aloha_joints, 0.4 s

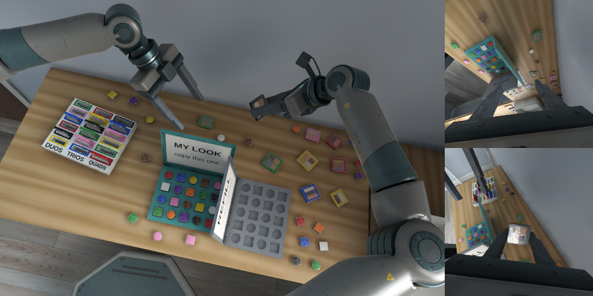R joints 89 59 -90 81 -62 69 -33, 688 -360 259, 16 54 -82, 78 -59 -24, 57. L joints 89 8 -85 73 113 -70 130, 623 -163 287, -20 -52 -83, 93 -37 2, 88. Torso joints 710. Camera 251 -254 978, 38 -2 -93, 14 -99 7
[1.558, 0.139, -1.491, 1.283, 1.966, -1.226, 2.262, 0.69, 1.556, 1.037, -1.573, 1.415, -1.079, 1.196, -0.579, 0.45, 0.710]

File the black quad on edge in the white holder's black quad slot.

[1.545, 0.108, -1.491, 1.265, 1.959, -1.201, 2.304, 0.69, 1.524, 1.089, -1.587, 1.567, -1.009, 1.069, -0.198, 0.36, 0.710]
